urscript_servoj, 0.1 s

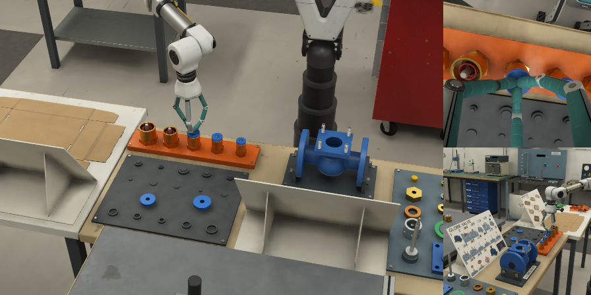R joints 78 81 -95 130 78 -77 -19, 411 -362 85, -1 4 -100, 34 94 4, 0, tips 0 -7 196, 5 3 197, -5 3 197. Torso joints 385. Base. Camera 2029 156 1445, -74 -19 -65, -24 97 -2
servoj([1.3634, 1.4052, -1.6563, 2.2709, 1.3660, -1.3362, -0.3366])
rq_move(255)
set_thumb([0.000, -0.007, 0.196])
set_index([0.005, 0.003, 0.197])
set_middle([-0.005, 0.003, 0.197])
set_torso([0.385])
set_base([0.000, 0.000, 0.0000])

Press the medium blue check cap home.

servoj([1.3552, 1.4008, -1.6609, 2.2661, 1.3572, -1.3264, -0.3351])
rq_move(234)
set_thumb([0.000, -0.014, 0.199])
set_index([0.011, 0.007, 0.200])
set_middle([-0.012, 0.007, 0.199])
set_base([0.000, 0.000, -0.0002])
